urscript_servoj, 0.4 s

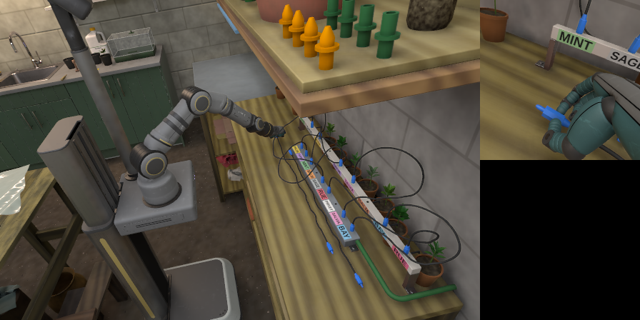R joints -30 52 -2 85 -25 -7 66, 586 318 31, 6 50 -87, 100 -3 5, 2, tips 15 28 90, 15 48 91, 6 36 58. Torso joints 574. Base. Camera 316 -849 814, 5 80 -60, 98 -16 -13
servoj([-0.5165, 0.9150, -0.0405, 1.4816, -0.4351, -0.1146, 1.1583])
rq_move(250)
set_thumb([0.015, 0.028, 0.090])
set_index([0.015, 0.048, 0.091])
set_middle([0.006, 0.036, 0.058])
set_torso([0.574])
set_base([0.000, 0.000, 0.0000])

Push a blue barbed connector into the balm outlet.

servoj([-0.8056, 0.6463, -0.3813, 1.8672, -0.4108, -0.2489, 0.9432])
rq_move(255)
set_thumb([0.017, 0.039, 0.084])
set_index([0.018, 0.036, 0.085])
set_middle([0.006, 0.036, 0.054])
